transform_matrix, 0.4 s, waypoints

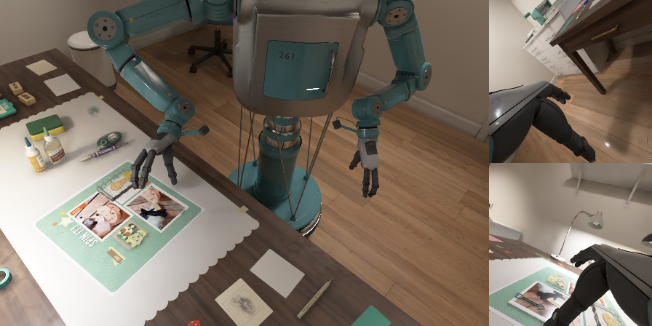R 471 -384 816, 71 -1 -71, 61 -50 62, 96, tips 15 -24 118, 21 104 124, 4 106 126. L 330 207 694, 0 0 -100, -98 -18 0, 96, tips 15 12 123, 21 -106 124, 4 -106 125. Camera 1095 -197 1498, -72 4 -69, 1 100 4
right matrix: 0.361 0.609 0.706 0.471 0.866 -0.500 -0.012 -0.384 0.345 0.616 -0.708 0.816; gripper: 0.096; thumb: 0.015 -0.024 0.118; index: 0.021 0.104 0.124; middle: 0.004 0.106 0.126
left matrix: 0.175 -0.985 0.001 0.330 -0.985 -0.175 -0.002 0.207 0.002 0.000 -1.000 0.694; gripper: 0.096; thumb: 0.015 0.012 0.123; index: 0.021 -0.106 0.124; middle: 0.004 -0.106 0.125

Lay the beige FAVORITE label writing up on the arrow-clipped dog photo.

right matrix: 0.360 0.609 0.707 0.465 0.866 -0.499 -0.012 -0.410 0.346 0.617 -0.707 0.860; thumb: 0.015 -0.012 0.123; index: 0.021 0.105 0.124; middle: 0.004 0.107 0.125
left matrix: 0.175 -0.985 0.001 0.330 -0.985 -0.175 -0.003 0.207 0.003 -0.001 -1.000 0.695
